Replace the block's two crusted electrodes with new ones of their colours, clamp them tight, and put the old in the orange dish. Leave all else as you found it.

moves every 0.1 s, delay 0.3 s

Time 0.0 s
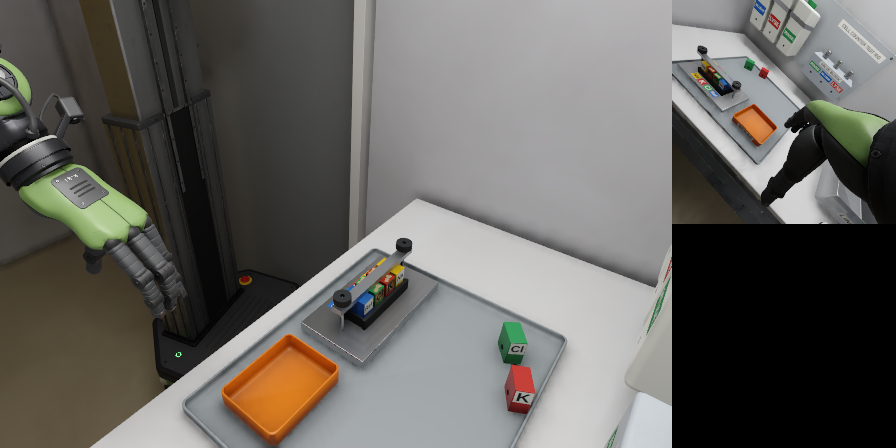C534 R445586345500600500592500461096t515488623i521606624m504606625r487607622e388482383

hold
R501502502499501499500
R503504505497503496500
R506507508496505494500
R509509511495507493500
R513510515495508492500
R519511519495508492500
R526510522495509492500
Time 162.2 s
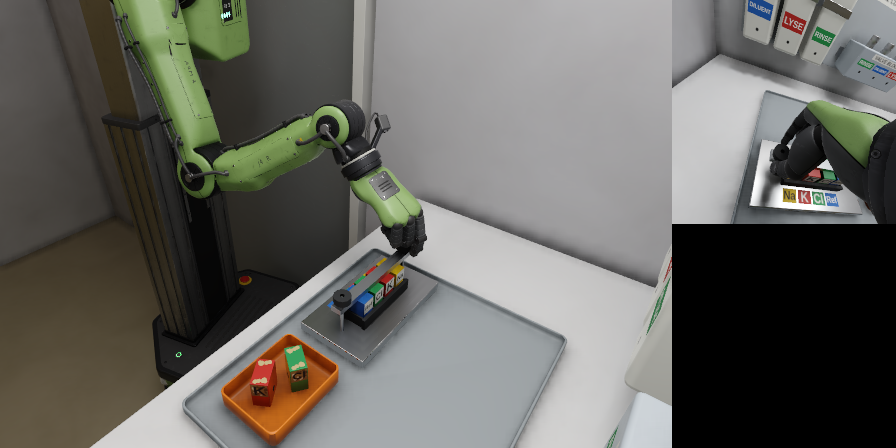C534 R530613399514599509564498423019t516523625i515569625m506544565r489542558e445598435

R499502506470458508500m500500502
R498502506468462504500m500500502
R497503506471469501500r500500501
R498502504477478499500
R499501502487489499500
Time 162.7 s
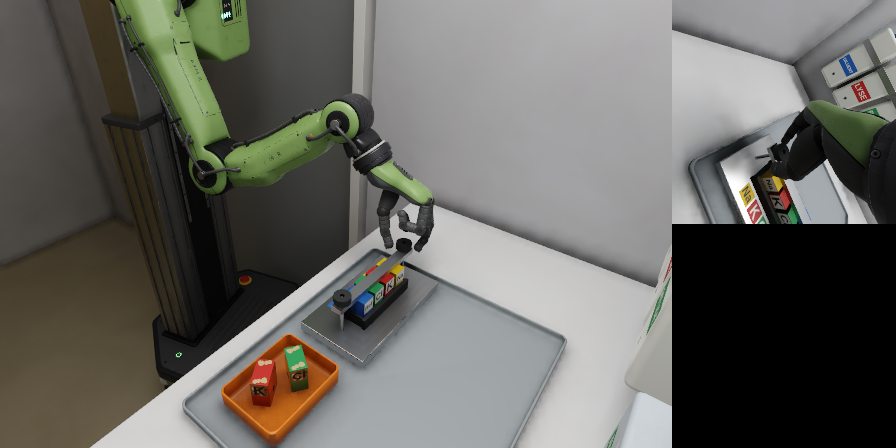C534 R530613399497593464599499488019t515523625i515571625m506543573r490540565e446599440

hold
hold
Rt500502500
Rt500506500i500496500
R501500500502501500500
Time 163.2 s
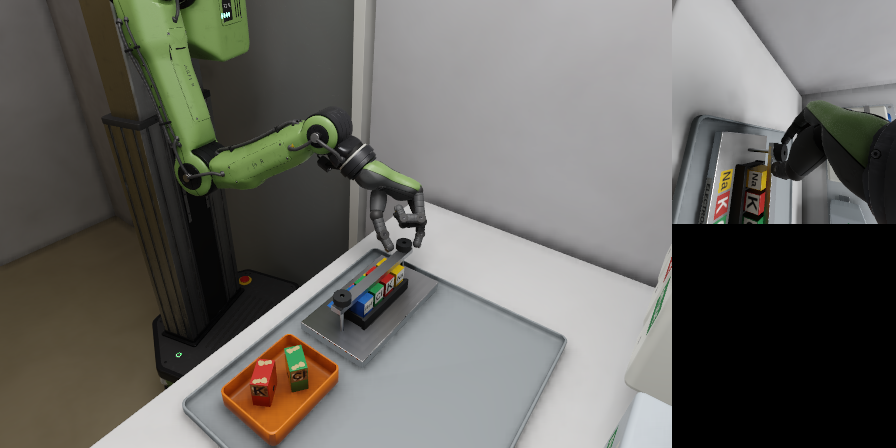C534 R530613400514576437598500522019t515523625i515571625m506543574r490540566e438603445

R502499499510509501500t500505500i500496500
R502498497519518501500t500500499i500496500
R503497495527528500500i500496500
R503498494530535498500i500495500
R501497494530539494500t501510498i501491498m500500499r500500499
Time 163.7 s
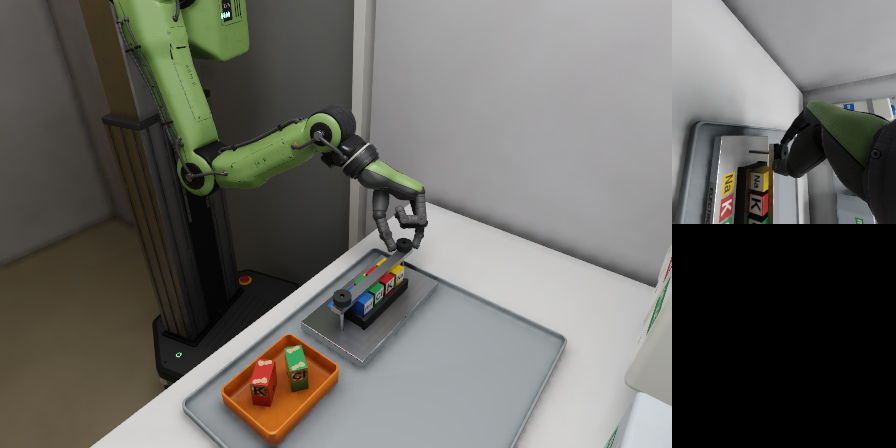C534 R530613400509582444599499514013t515527625i516567625m506543574r490540566e440603445

R499498495528541490500t502522494i502483493m500500497r500500497
R497499496525542486500t504530490i504475489
R497499496523542483500m500500497r500500497
R496500497521541478500m500500497r500500497
R494500497519538475500i505474490m500500497
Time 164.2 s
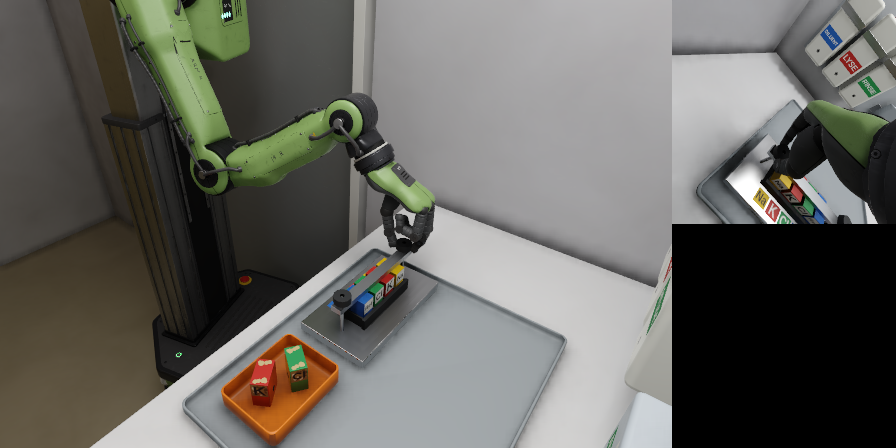C534 R530613399499600496583498444009t514529624i515564625m506543572r490540564e448597436

R494501498516531475500i505475490m500500497r500500497
R495501499512523477500
R497500500507513485500i501474489m500500497r500501497
Rt507526490i492475488m500500497
Rt510525490i490475487m500500497r499501498
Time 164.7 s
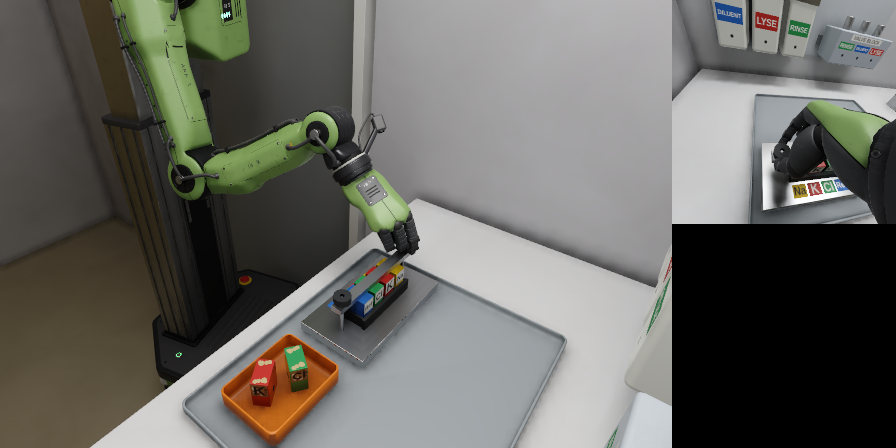C534 R530613399538591516540499408008t513531624i524563625m507543568r490540560e438600436

Rt514526490m500501498r499501498
Rt512520493i496476488r500501499
Rt502509498i505490498m500500501r501500500
Rt495503499i512499501r501499501
Rt495502499i512501501
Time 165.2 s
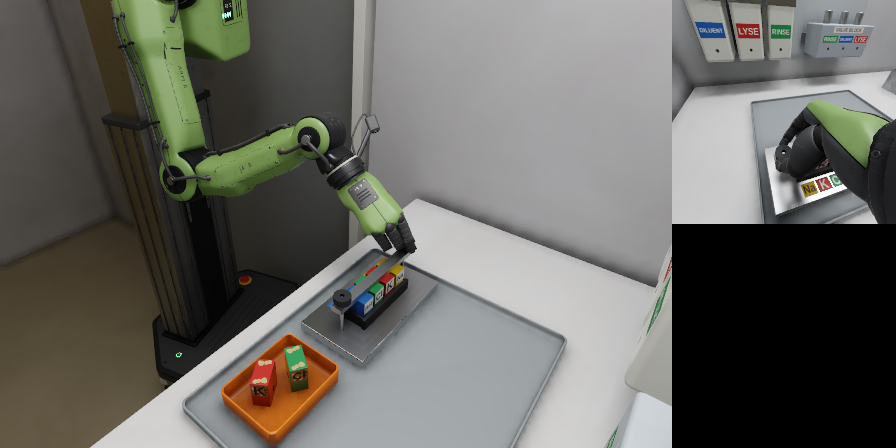C534 R530613399548586516533500406009t513529624i515563624m507544564r490542556e434602436

Rt496500499i507501500
Rt498498499i503502500
Rt502490500i498510501m500500504r500499504
Rt504491500i493510500m500500506r500499506
Rt505493501i491507500m500500506
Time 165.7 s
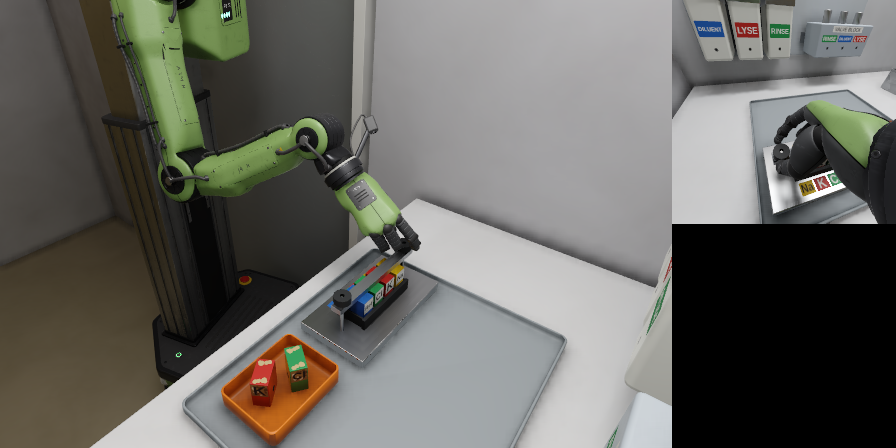C534 R530613399547587516533500406011t509528623i529564626m507544565r491541557e433602436

Ri491502499m500500505r499500505
hold
Rt501500500i496500500m500500502
R500499500r500500501
hold
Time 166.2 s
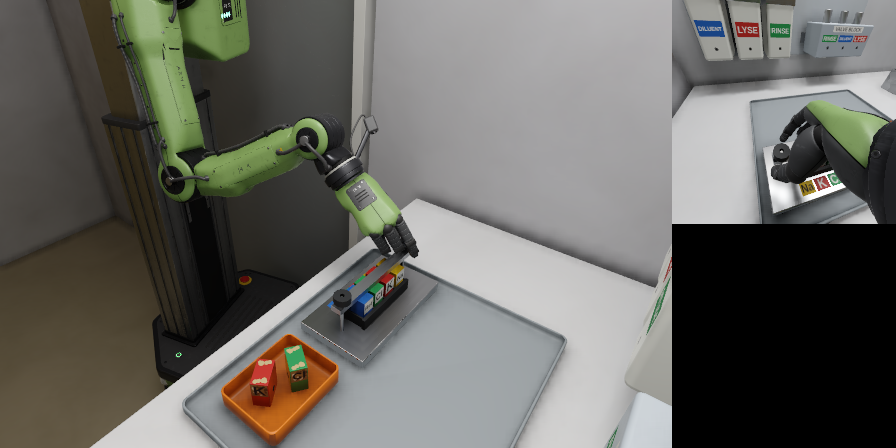C534 R530613399547587516533500406025t514519624i518574626m507543573r490540564e433602436

R500497500i499500500
R500489499499499501500
R500479499497497502500
R497477496488490504500
R492481491478483506500
R484486482472479511500
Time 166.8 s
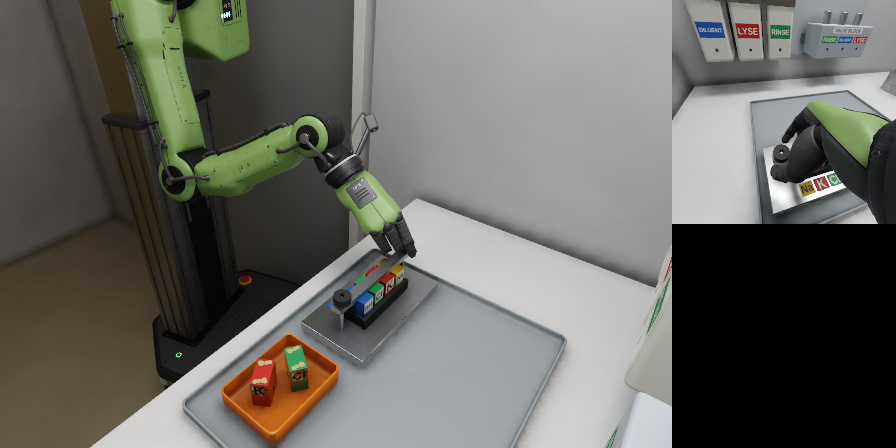C534 R530611399547587516533499406025t514519624i515574626m507543574r490540566e434601436

R476490474470480516500
R469495464470483522500
R465501458473486527500
R468507459479487532500
R475510466485488533500
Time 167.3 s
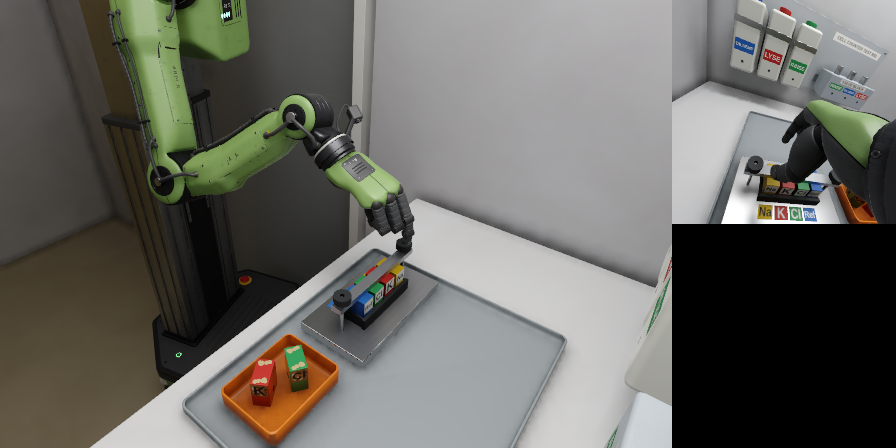C534 R523602391531595492559474424025t515519624i515574626m507543574r490540566e430599429

R484510477491489529500
R491508487496491522500
R496505494499495513500
R498502497500498506500
R499500499
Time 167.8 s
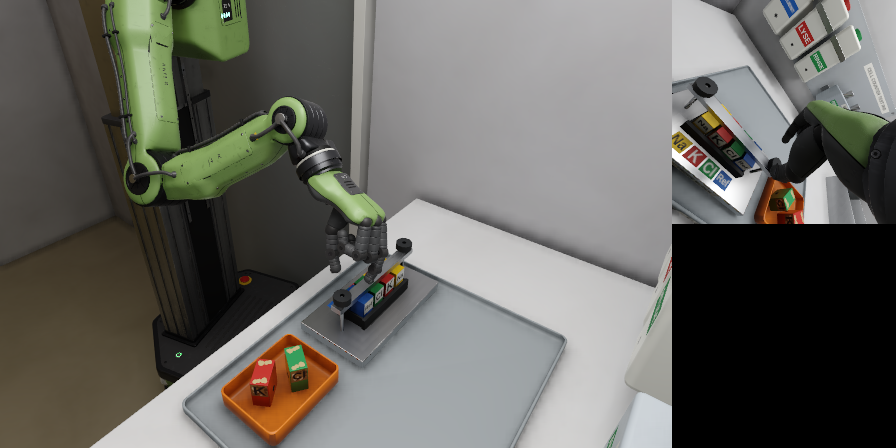C534 R508606372488592462585490449025t515519624i515574626m507543574r490540566e428594418

hold
hold
R499506498t500502500i500496499
R497512496t501511498i501488497m500500499r500500499
R497515495t500503500i500496500m500500501r500500501
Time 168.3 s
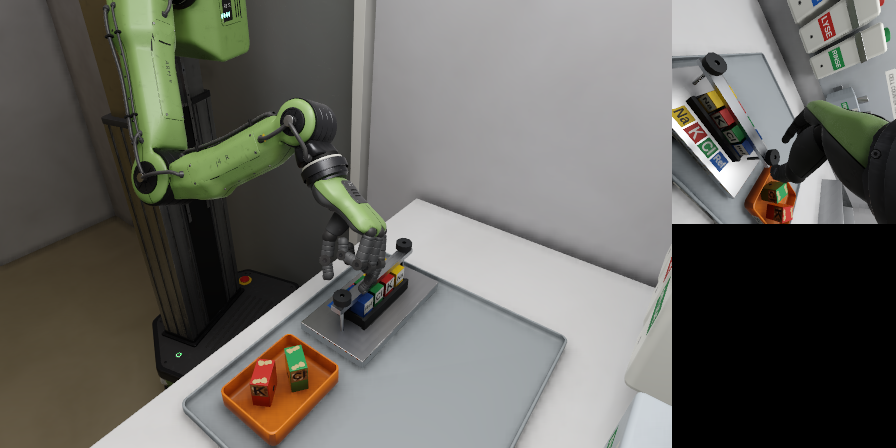C534 R506607370479589460588500453025t515519624i515574626m507543574r490540566e431593417

R497513496t501512498i501489498m500500499r500500498
R498509497t500497501i500504501m500500501r500500501
Ri500505501
Ri499506501r500500501
R500500500500499500500
